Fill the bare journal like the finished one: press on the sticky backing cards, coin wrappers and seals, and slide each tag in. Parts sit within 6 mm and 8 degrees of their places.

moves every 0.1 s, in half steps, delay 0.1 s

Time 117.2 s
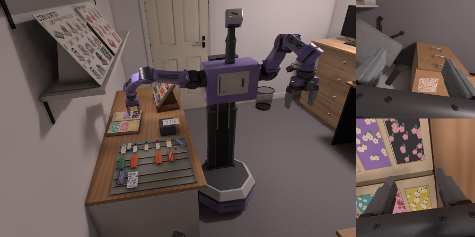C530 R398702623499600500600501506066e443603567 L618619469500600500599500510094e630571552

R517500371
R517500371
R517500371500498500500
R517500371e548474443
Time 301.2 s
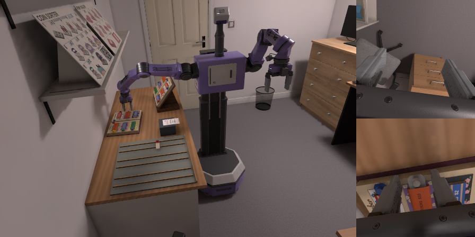C530 R376710663500600500600500506050e430612615 L611619514500600500599500513094e621571597

R500494500
hold
hold
hold
R500498500500500500470
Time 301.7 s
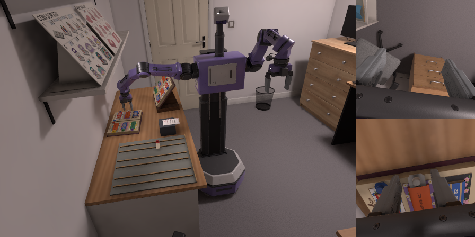C530 R376709663500600500600500506050e430611615 L611619514500600500599500513094e621571597

hold
hold
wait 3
R502500496
R503500474
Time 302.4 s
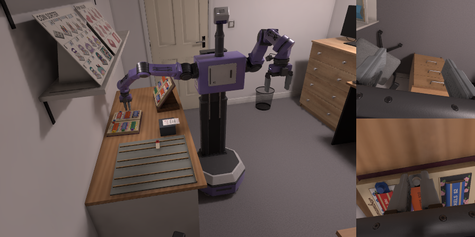C530 R376709663500600500600500506020e430611615 L611619514500600500599500513094e621571597

R504500452
R504500448
R504502462
R501506482
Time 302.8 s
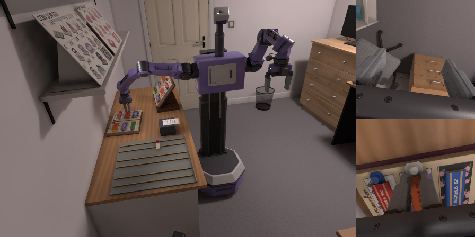C530 R377709656500600500600500506020e432608611 L611619514500600500599500513094e621571597

R500510496
R500510502
hold
hold
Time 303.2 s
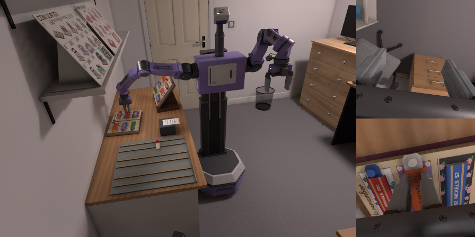C530 R377710654499600500600501506020e432608611 L612619514500600500599500513094e621571597

hold
R500490500
R502476496500500498519
R507462476
R516460451
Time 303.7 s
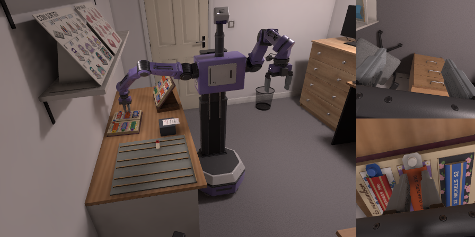C530 R377708654500600500600500506039e433606610 L611619514500600500599500513094e621571597

R524466419
R531476398500498500500
R537488384
R539496382
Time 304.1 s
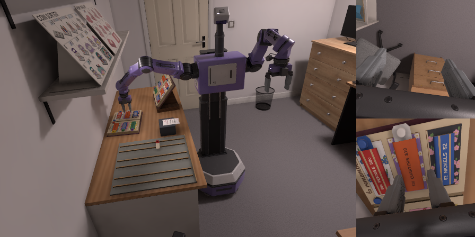C530 R382702639500600500600500507039e440597601 L611619514500600500599500513094e621571597

R543500384500498500500
R545500386
R549500386e552480446
R551500386500498498500e554484446
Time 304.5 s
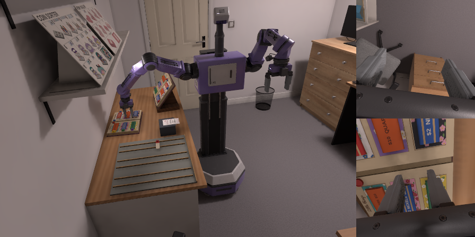C530 R389702617499600500600501507039e449591591 L611619514500600500599500513094e621571597

R553500388e556486449
R555500389e558486455
R559500393500498500500e562486457
R565498395e564488459
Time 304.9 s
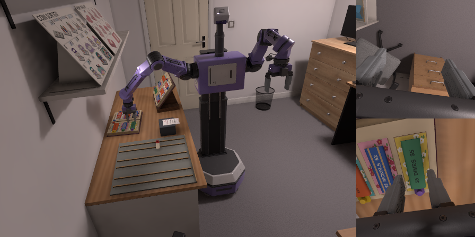C530 R399702597500600500600500508039e460589582 L611619514500600500599500513094e621572597

R569498397e566488461
R574500401498498498500e567490465
R578500404e569492469
R584500410
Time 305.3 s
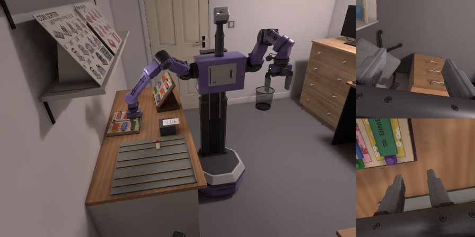C530 R412702578500600500600500510039e473587575 L611619514500600500599500513094e621571597

R588500416500498500500
R595500424500498500500
R593500434e575492485
R590500446500498498500e570492489
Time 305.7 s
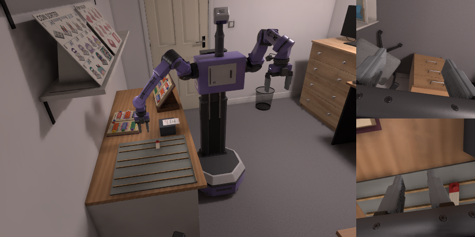C530 R429702562500600500599500510039e487585571 L611619514500600500599500513094e621572597

R578502458e560494493
R567504471
R549504482
R534502488500498500500
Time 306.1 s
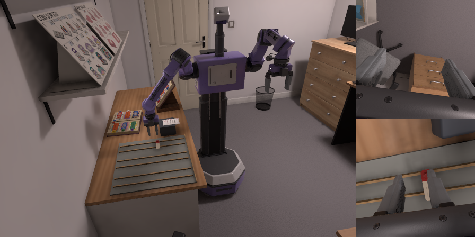C530 R443703555500600500599500511039e496584571 L611619514500600500599500513094e621571597

R518502493
hold
R502500500
hold
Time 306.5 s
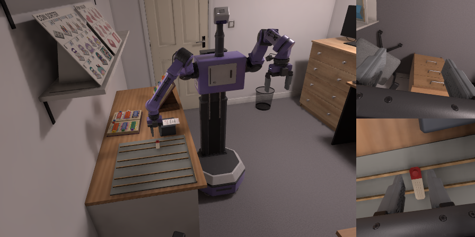C530 R446703554500600501599500512039e498584571 L611619514500600500599500513094e621571597

hold
R498518498498500500486
R496538498
R496548498
R496544500e483530483
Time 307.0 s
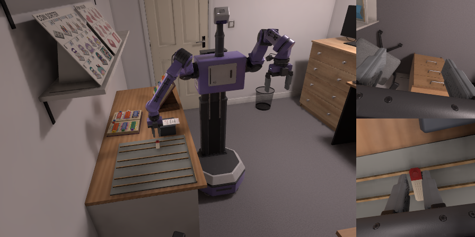C530 R446707554500600500599500512025e494587569 L612619514500600500599500513094e621571597

R500532500e491524486
R500522500e494516492
R502512500
hold
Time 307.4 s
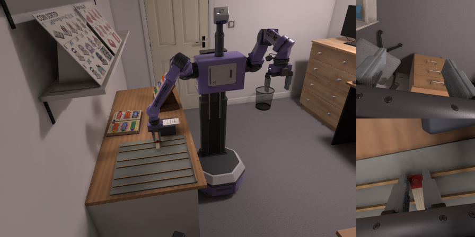C530 R445713554500600500599500512025e493590567 L611619514500600500599500513094e621572597

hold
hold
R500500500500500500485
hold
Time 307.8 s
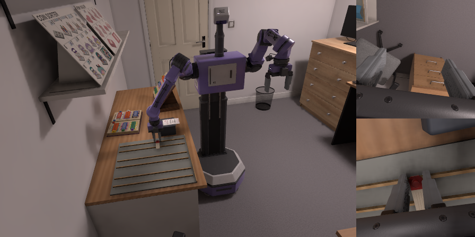C530 R446714554500600500599500512025e493590567 L611619514500600500599500513094e621572597

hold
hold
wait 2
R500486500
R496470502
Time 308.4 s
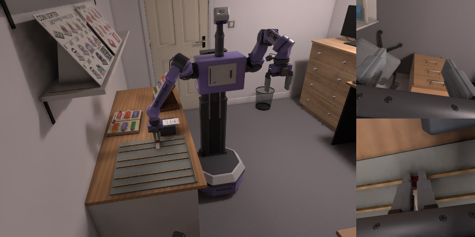C530 R445713554500600500599500512012e493590567 L611619514500600500599500513094e621572597

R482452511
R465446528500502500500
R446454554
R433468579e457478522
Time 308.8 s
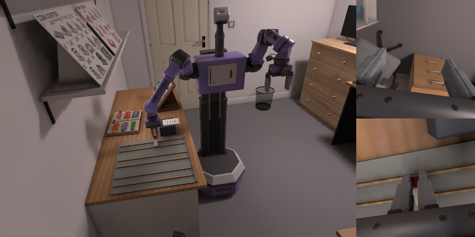C530 R440704558500600499599500511012e492584571 L612619514500600500599500513094e621572597

R432484599e443484523
R437494609e437488525
R443498613502502500500
R447500614
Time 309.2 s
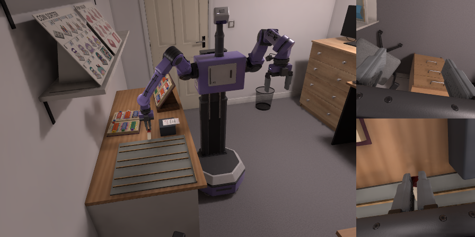C530 R428702577500600499599500511012e480581576 L611619514500600500599500513094e621572597

R449500618
R451500618e432496539
R453500620500502500500e436500539
R455500620e436504541
